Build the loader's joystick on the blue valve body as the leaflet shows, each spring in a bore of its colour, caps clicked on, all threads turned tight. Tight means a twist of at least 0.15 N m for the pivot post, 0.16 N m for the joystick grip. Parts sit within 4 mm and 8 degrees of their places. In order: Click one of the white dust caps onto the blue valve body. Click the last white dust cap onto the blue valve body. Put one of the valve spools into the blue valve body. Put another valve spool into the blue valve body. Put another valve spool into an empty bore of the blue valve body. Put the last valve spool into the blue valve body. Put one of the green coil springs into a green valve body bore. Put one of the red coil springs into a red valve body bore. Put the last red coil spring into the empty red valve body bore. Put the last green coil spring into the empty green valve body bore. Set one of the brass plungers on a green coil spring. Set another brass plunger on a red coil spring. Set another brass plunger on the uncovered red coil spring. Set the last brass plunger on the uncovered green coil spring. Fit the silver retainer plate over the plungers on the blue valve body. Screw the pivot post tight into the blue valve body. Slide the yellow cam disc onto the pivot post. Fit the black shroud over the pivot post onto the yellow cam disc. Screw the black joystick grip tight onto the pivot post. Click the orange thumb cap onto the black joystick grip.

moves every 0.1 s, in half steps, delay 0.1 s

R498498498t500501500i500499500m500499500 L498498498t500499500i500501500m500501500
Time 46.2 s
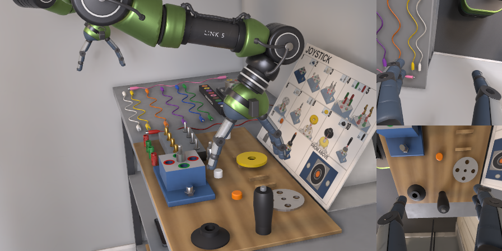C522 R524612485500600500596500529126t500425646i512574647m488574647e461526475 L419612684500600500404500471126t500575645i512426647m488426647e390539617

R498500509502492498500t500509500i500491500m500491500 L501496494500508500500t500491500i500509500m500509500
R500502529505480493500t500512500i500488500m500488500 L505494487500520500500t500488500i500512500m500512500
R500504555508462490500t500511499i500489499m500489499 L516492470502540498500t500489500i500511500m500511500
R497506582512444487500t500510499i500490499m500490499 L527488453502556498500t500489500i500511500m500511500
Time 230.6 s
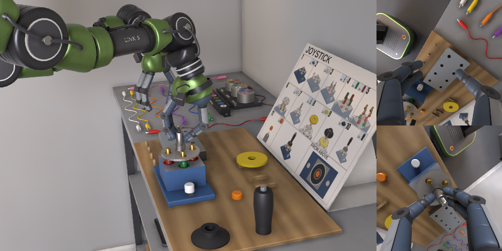C522 R490614523472596507408471525015t500484645i512516646m488516646e431540460 L474614581495600495573507568063t500541645i512461647m488460647e387567531

Rt500500499
hold
R497498497500506500500t500498501i500496501m500497501
R497498497500514500500t500497502
R496498495500532500500t500497501i500495500m500496500
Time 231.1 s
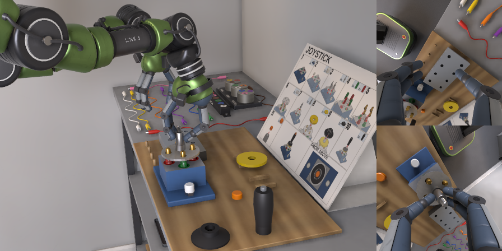C522 R490614523471595508408470525015t500483644i512515647m488516646e431540460 L474614581495600495573507568063t500541645i512461647m488460647e387567531

R498498494500554500500i500499499m500494499
R496498493500580500500t500501499i500498499m500499499
R495498491500608500500t500506498i500495498m500496498
R493500491500626500500t500510497i500492497m500493497
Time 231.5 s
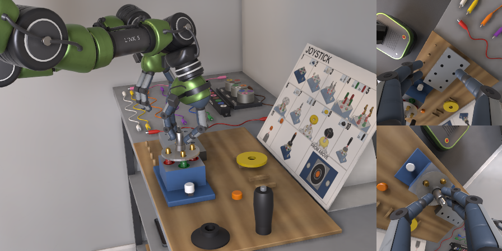C522 R490614523474595515418470548015t500481645i512512647m488513647e431541460 L474614581495600495573507568063t500541645i512461647m488460647e387567531

R493500491500638500500t500510497i500492497m500492497
R492498492500640500500m500492497
R490498494498642501500i500492497m500492497
R491498496498642501500
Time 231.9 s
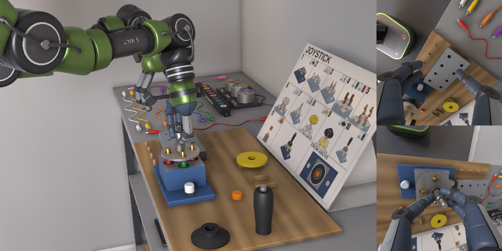C522 R489614522492595530472469591010t500484644i512510646m488513646e430542459 L474614581495600495573507568063t500541645i512461647m488460647e387567531

R491498496498642501500
R491498498500640500500
R491498498501640502500
R492498500501642502500
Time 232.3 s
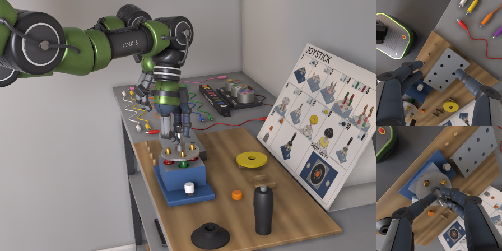C522 R489614523516595526547470583010t500484644i512510646m488513646e430542459 L474614581495600495573507568063t500541645i512461647m488460647e387567531

R492498502501642502500
R494498502500642500500
R495498504500642500500
R497498503500642500500
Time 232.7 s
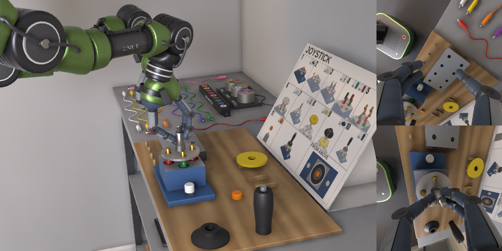C522 R488614523530595507592469523010t500484644i512510646m488513646e430541460 L474614581495600495573507568063t500541645i512461647m488460647e387567531

R499498502502642501500
R499498502502642501500
R501498502502642499500
R502498501502642499500
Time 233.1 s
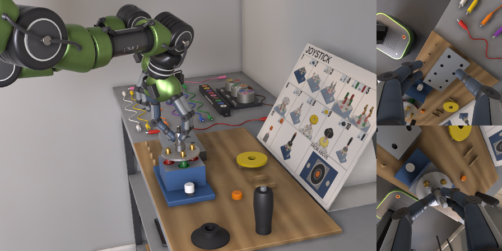C522 R489614524525595483580470449010t500484644i512510646m488513646e431540460 L474614581495600495573507568063t500541645i512461647m488460647e387567531

R502498501501642498500
R504498499501642498500
R504498499501642498500
R503498497501628498500
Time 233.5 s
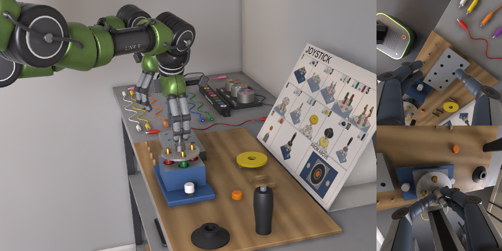C522 R489614524505595470518469406010t500484644i512510646m488513646e431539461 L474614581495600495573507568063t500541645i512461647m488460647e387567531

R503498497501602498500
R501498498501572498500
R499498498501546498500
R499498498499526498500
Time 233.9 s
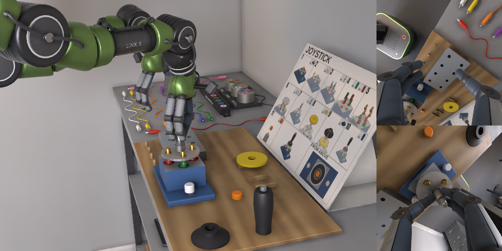C522 R490614524487595473459470414010t500484644i512510646m488513646e432539461 L474614580495600495573507568063t500541645i512461647m488460647e387567531

hold
hold
R498498499499502498500
hold
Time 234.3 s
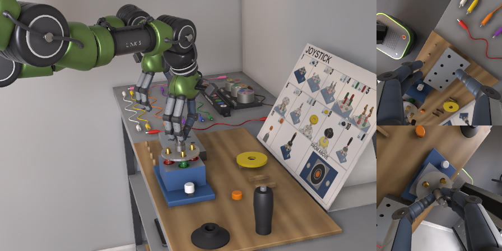C522 R490614524484595475449470420010t500485644i512511646m488513646e432539461 L474614580495600495573507568063t500541645i512461647m488460647e387567531

hold
hold
R498498499500500500500
hold
hold
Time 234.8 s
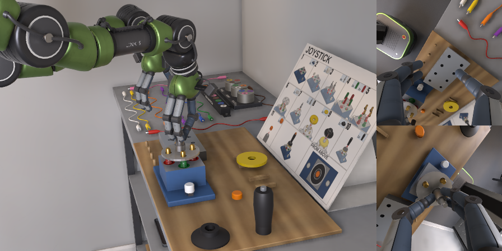C522 R490614524483595475448470420010t500485644i512511646m488513646e432539461 L474614580495600495573507568063t500541645i512461647m488460647e387567531

hold
R498498499499496498500t500506498i500493497m500493497
R498498499499492498500t500503499i500497499m500497499
R496498501499486498500t500499500i500501500m500501500
R496498501499478498500t500498500i500502500m500502500
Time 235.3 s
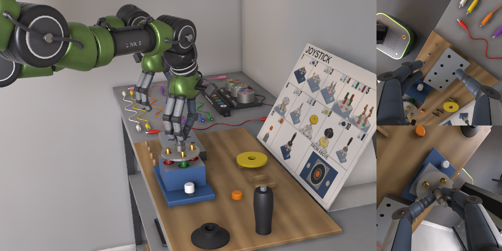C522 R490614524484595475449470419011t500484644i512511646m488513646e432539461 L474614580495600495573507568063t500541645i512461647m488460647e387567531

R496498499499462498500t500497500i500502500m500502500
R493498498500440500500t500498500
R493496496498410501500t500501500
R491496496498382501500
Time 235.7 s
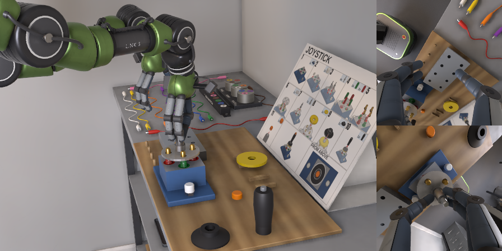C522 R489614524490595472470470409016t500482644i512515647m488516647e431540461 L474614581495600495573507568063t500541645i512461647m488460647e387567531

R491496496500366500500i500498499
R491496496502358499500
R492496494502356499500
R492496494502354499500i500497499
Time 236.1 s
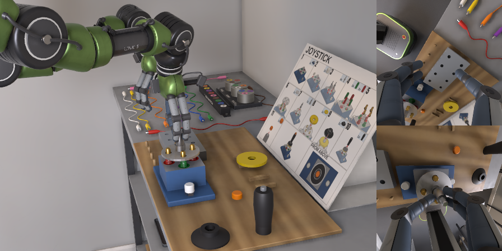C522 R489614524513595472540469414015t500483644i512515647m488516646e431540461 L474614581495600495573507568063t500541645i512461647m488460647e387567531

R492498492501354502500
R493498491501354502500
R495498489499356502500t500501500i500498499
R497498488500356500500
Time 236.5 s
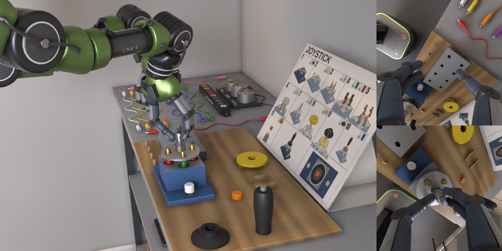C522 R488614523529595491591470472015t500483644i512514646m488516646e430542460 L474614581495600495573507568063t500541645i512461647m488460647e387567531

R497498488500356500500i500498499
R499498490498356501500i500498499
R500498492498354501500
R502498491498354501500t500502499
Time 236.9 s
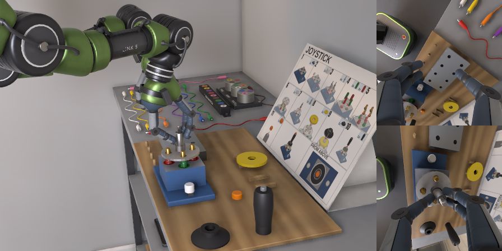C522 R489614522527595515582469548015t500483645i512514646m488516646e430543459 L474614581495600495573507568063t500541645i512461647m488460647e387567531

R502498491498354501500
R504498493498356501500
R505496495498356501500
R505496496498354501500
